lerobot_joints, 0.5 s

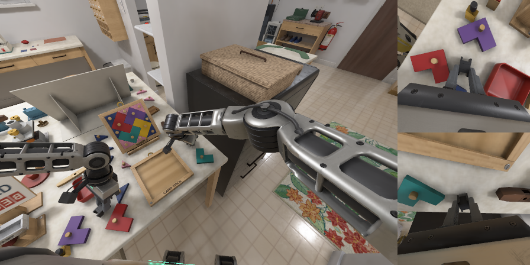R joints 76 -16 -117 50 -113 66 -78, 517 80 32, 39 -16 -91, 37 93 0, 24. L joints 73 70 -115 119 74 -80 26, 224 340 32, -37 19 -91, 46 89 0, 24. Torso joints 470. Base. Head 4 48. Camera 119 6 541, 67 5 -74, 7 -100 0
{"right_j1.pos": 76.2, "right_j2.pos": -16.5, "right_j3.pos": -117.4, "right_j4.pos": 49.6, "right_j5.pos": -112.6, "right_j6.pos": 66.3, "right_j7.pos": -78.1, "right_grip.pos": 22, "left_j1.pos": 73.0, "left_j2.pos": 69.9, "left_j3.pos": -115.0, "left_j4.pos": 119.0, "left_j5.pos": 74.5, "left_j6.pos": -80.4, "left_j7.pos": 26.3, "left_grip.pos": 22, "t1.pos": 469.7, "forward.pos": 0.0, "left.pos": 0.0, "turn_left.pos": 0.0, "pan.pos": 4.1, "tilt.pos": 48.0}

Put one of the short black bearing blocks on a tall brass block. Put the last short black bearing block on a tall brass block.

{"right_j1.pos": 89.0, "right_j2.pos": -3.8, "right_j3.pos": -114.2, "right_j4.pos": 77.3, "right_j5.pos": -111.4, "right_j6.pos": 72.4, "right_j7.pos": -71.0, "right_grip.pos": 0, "left_j1.pos": 84.4, "left_j2.pos": 71.4, "left_j3.pos": -113.0, "left_j4.pos": 129.2, "left_j5.pos": 77.6, "left_j6.pos": -93.4, "left_j7.pos": 18.1, "left_grip.pos": 0, "t1.pos": 468.0, "forward.pos": -0.2, "left.pos": 0.0, "turn_left.pos": 0.0, "pan.pos": 4.1, "tilt.pos": 47.9}
